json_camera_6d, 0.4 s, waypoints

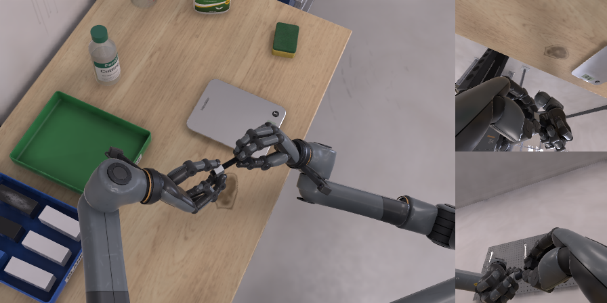R 31 14 1080, -89 33 -30, -6 -75 -65, 7, tips 16 36 123, 25 60 124, 6 60 123, -14 43 57. L -25 38 1063, 83 -48 30, -23 -77 -60, 13, tips 16 -33 122, 25 -62 124, 6 -62 123, -13 -40 61. Camera 1223, 8 -44 -89
{"right": {"position": [0.031, 0.014, 1.080], "rotation": [0.442, 0.567, -0.695, -0.062, -0.754, -0.654], "gripper": 0.007, "thumb": [0.016, 0.036, 0.123], "index": [0.025, 0.060, 0.124], "middle": [0.006, 0.060, 0.123], "ring": [-0.014, 0.043, 0.057]}, "left": {"position": [-0.025, 0.038, 1.063], "rotation": [-0.517, -0.424, 0.744, -0.227, -0.770, -0.597], "gripper": 0.013, "thumb": [0.016, -0.033, 0.122], "index": [0.025, -0.062, 0.124], "middle": [0.006, -0.062, 0.123], "ring": [-0.013, -0.040, 0.061]}}

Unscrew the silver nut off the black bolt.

{"right": {"position": [0.029, 0.013, 1.084], "rotation": [0.390, 0.921, 0.015, 0.372, -0.142, -0.917], "gripper": 0.000, "thumb": [0.020, 0.059, 0.113], "index": [0.025, 0.048, 0.120], "middle": [0.006, 0.049, 0.118], "ring": [-0.013, 0.043, 0.057]}, "left": {"position": [-0.026, 0.037, 1.065], "rotation": [-0.254, 0.162, 0.953, -0.502, -0.865, 0.013], "gripper": 0.000, "thumb": [0.019, -0.054, 0.114], "index": [0.024, -0.050, 0.120], "middle": [0.006, -0.051, 0.119], "ring": [-0.013, -0.041, 0.058]}}
